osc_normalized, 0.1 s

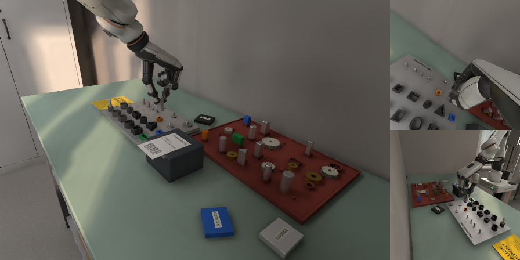R 674 343 113, 0 1 -100, 100 -1 0, 0, tips 21 50 176, 23 78 178, 9 63 89, -14 60 80, -31 59 72. Base. Camera 278 -319 394, 57 68 -46, 78 -63 3

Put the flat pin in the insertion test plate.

[-0.056, 0.123, -0.001, 0.000, 0.000, 0.000, 1.00, 0.000, 0.000, 0.000, 0.000, 0.000, 0.000, 0.000, 0.000, 0.000, 0.000, 0.000, 0.000, 0.000, 0.000, 0.000, 0.000, 0.000, 0.000]
